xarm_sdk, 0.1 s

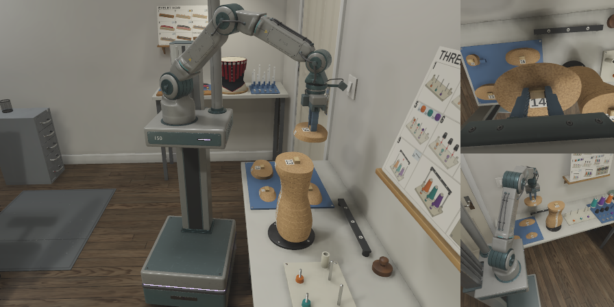R 308 553 321, 0 0 -100, 99 13 0, 27. Base. Camera 1455 407 740, -90 -12 -42, -12 99 -2
arm.set_servo_cartesian([308.3, 552.5, 320.9, -179.8, 0.1, 97.6])
arm.set_gripper_position(209)
base.move(0.0, 0.0, 0.0)

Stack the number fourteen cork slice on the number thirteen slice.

arm.set_servo_cartesian([353.1, 538.5, 339.7, -179.8, 0.1, 97.6])
arm.set_gripper_position(147)
base.move(-0.1, 0.0, 0.0)
